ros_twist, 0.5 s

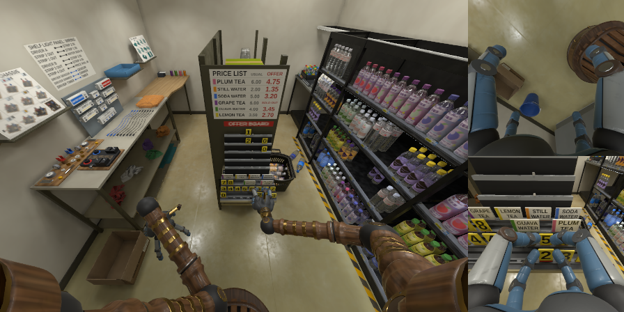R 715 -175 85, 93 0 -36, -25 -71 -66, 38, tips 0 -28 176, 24 0 175, 3 30 177, -30 -3 177. L 445 354 98, 0 0 -100, 0 -100 0, 195, tips 0 110 179, 110 0 179, 0 -110 179, -110 0 179. Base. Head 0 43. Camera 119 -2 973, 73 0 -68, 0 -100 0

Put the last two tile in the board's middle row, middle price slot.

right_twist: {linear: {x: 0.017, y: 0.001, z: 0.095}, angular: {x: 0.01, y: -0.10, z: 0.00}}
right_gripper: {position: 0.019}
right_thumb: {thumb_x: 0.000, thumb_y: 0.005, thumb_z: -0.002}
right_index: {index_x: -0.005, index_y: 0.000, index_z: -0.003}
right_middle: {middle_x: 0.000, middle_y: -0.004, middle_z: -0.002}
right_ring: {ring_x: 0.005, ring_y: 0.001, ring_z: -0.003}
left_twist: {linear: {x: 0.000, y: 0.000, z: 0.000}, angular: {x: 0.00, y: 0.00, z: 0.00}}
left_gripper: {position: 0.195}
left_thumb: {thumb_x: 0.000, thumb_y: 0.000, thumb_z: 0.000}
left_index: {index_x: 0.000, index_y: 0.000, index_z: 0.000}
left_middle: {middle_x: 0.000, middle_y: 0.000, middle_z: 0.000}
left_ring: {ring_x: 0.000, ring_y: 0.000, ring_z: 0.000}
cmd_vel: {linear: {x: 0.000, y: 0.000}, angular: {z: 0.000}}
head: {pan: 0.00, tilt: 0.00}
